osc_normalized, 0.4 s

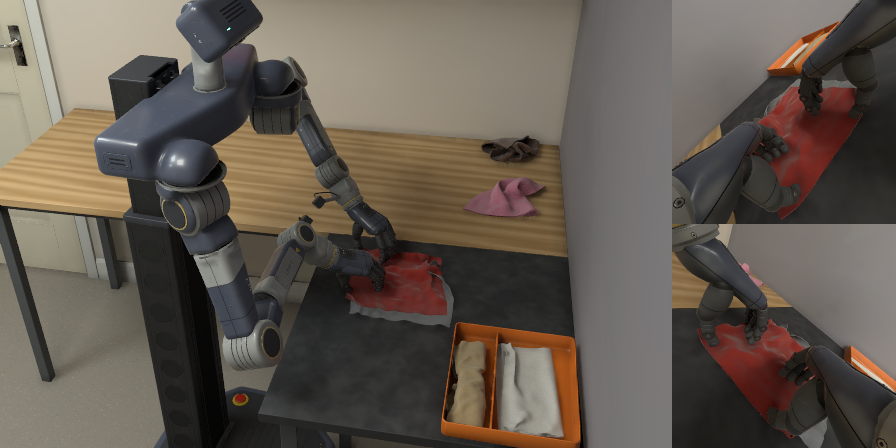R 313 126 22, 15 21 -97, 88 43 22, 47, tips 15 16 124, 21 78 125, 4 78 126, -13 78 122, -28 81 109. L 306 248 19, 11 -11 -99, -94 31 -14, 47, tips 16 -15 124, 21 -77 125, 4 -78 125, -12 -79 122, -27 -80 109. Base. Camera 689 -1295 1129, -25 81 -54, 96 29 -1

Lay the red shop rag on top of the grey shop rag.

[0.029, 0.001, 0.000, 0.000, 0.000, 0.000, -0.02, 0.000, 0.000, 0.000, 0.000, 0.000, 0.000, 0.000, 0.000, 0.000, 0.000, 0.000, 0.000, 0.000, 0.000, 0.000, 0.052, 0.007, 0.009, -0.006, -0.026, 0.010, 0.02, 0.000, 0.000, 0.000, 0.000, 0.000, 0.000, 0.000, 0.000, 0.000, 0.000, 0.000, 0.000, 0.000, 0.000, 0.000, 0.000, 0.000, 0.000]
